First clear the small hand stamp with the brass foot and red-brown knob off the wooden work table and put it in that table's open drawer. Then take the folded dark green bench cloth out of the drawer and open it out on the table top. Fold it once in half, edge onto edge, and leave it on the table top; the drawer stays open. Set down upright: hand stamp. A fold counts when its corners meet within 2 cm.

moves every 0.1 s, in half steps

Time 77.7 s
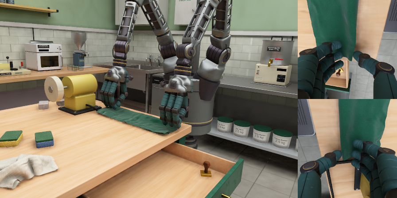C514 R447597603490599486438483423035t500464732i537532735m500527734r463529734e482419671 L533597531489598486561517577036t500536732i537467735m500472734r463471734e591420584

R504496506i500506500 L504496506i500494500
R505496504i500503500 L504496506i500497500
R505496504 L504496506r500498500
R504494506t500497500i500503500m500503500r500503500 L504494506t500502500i500497500m500498500r500497500
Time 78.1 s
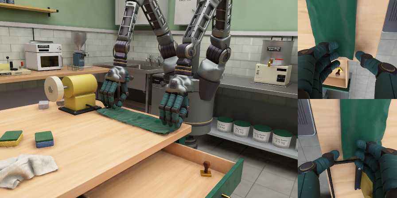C514 R448597604490599486438483423051t500459732i537538734m500538734r463538734e483418672 L533597532489598486561517577052t500541732i537461735m500461734r463461735e592419585

R504480506t500496500i500504500m500505500r500504500 L506478507t500504500i500496500m500496500r500496500
R506460507 L506460507
R506440507 L504440506
R502428505503500499500i500501500 L503430503501500498500
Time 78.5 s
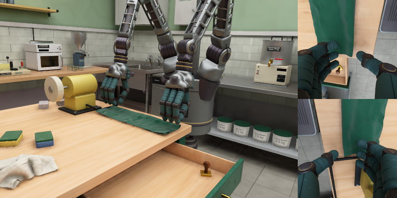C514 R449590605490598486438482423059t500455732i537542735m500543735r463542734e485415678 L534590533489598486561518577059t500545732i537458735m500458735r463458735e597416588

R491426491505500498500 L493428490504500495500
R478432475507500494500 L485434476507500494500
R464444458510500491500 L475446458510500491500
R455454448513500490500 L468456449513500490500
